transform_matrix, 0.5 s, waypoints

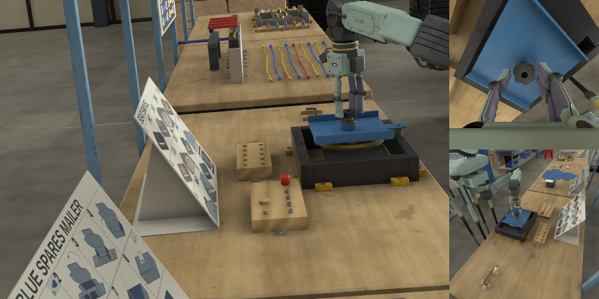R 600 -90 149, 0 0 -100, -78 -62 0, 51. Base. Camera 856 1699 614, 4 -96 -29, -100 -1 -9
matrix: 0.620 -0.785 -0.003 0.600 -0.785 -0.620 -0.003 -0.090 0.000 0.004 -1.000 0.149; gripper: 0.051
base: 0.000 0.000 0.000

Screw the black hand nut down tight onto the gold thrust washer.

matrix: 0.966 0.258 0.002 0.599 0.258 -0.966 -0.004 -0.090 0.001 0.004 -1.000 0.149
